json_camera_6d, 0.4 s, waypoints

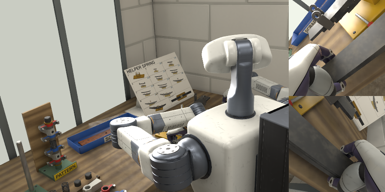R 475 61 1757, 24 80 55, -76 -20 62, 26, tips 16 26 123, 23 70 125, 6 64 123, -10 43 56, -22 42 51. L 147 232 1413, -2 95 30, 70 22 -68, 27, tips 16 -25 123, 23 -72 125, 6 -63 123, -10 -43 57, -22 -42 51. Base. Camera 1598, -9 -92 -38
{"right": {"position": [0.475, 0.061, 1.757], "rotation": [-0.603, 0.566, -0.562, -0.761, -0.196, 0.619], "gripper": 0.026, "thumb": [0.016, 0.026, 0.123], "index": [0.023, 0.070, 0.125], "middle": [0.006, 0.064, 0.123], "ring": [-0.010, 0.043, 0.056], "little": [-0.022, 0.042, 0.051]}, "left": {"position": [0.147, 0.232, 1.413], "rotation": [0.714, -0.196, 0.672, 0.699, 0.223, -0.679], "gripper": 0.027, "thumb": [0.016, -0.025, 0.123], "index": [0.023, -0.072, 0.125], "middle": [0.006, -0.063, 0.123], "ring": [-0.010, -0.043, 0.057], "little": [-0.022, -0.042, 0.051]}, "base": [0.000, 0.000, 0.000]}

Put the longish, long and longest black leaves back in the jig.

{"right": {"position": [0.466, -0.011, 1.719], "rotation": [-0.613, 0.562, -0.556, -0.755, -0.210, 0.621], "gripper": 0.011, "thumb": [0.019, 0.064, 0.107], "index": [0.021, 0.049, 0.119], "middle": [0.005, 0.049, 0.117], "ring": [-0.011, 0.042, 0.056], "little": [-0.021, 0.041, 0.052]}, "left": {"position": [0.141, 0.160, 1.381], "rotation": [0.721, -0.210, 0.660, 0.693, 0.240, -0.680], "gripper": 0.014, "thumb": [0.018, -0.064, 0.106], "index": [0.021, -0.052, 0.119], "middle": [0.005, -0.049, 0.117], "ring": [-0.010, -0.043, 0.056], "little": [-0.021, -0.042, 0.051]}, "base": [0.000, 0.000, 0.000]}
